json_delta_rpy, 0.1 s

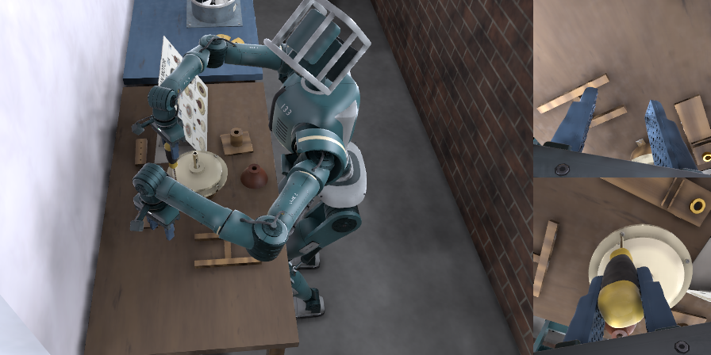R 464 96 267, -1 1 -100, 65 -76 -1, 29. L 455 391 281, 0 -1 -100, 81 -58 1, 46. Base. Camera 221 1126 1371, -3 -64 -76, -100 1 3

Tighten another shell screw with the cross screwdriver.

{"right": {"position": {"x": 0.5, "y": -0.5, "z": -1.6}, "grip": 0.00}}
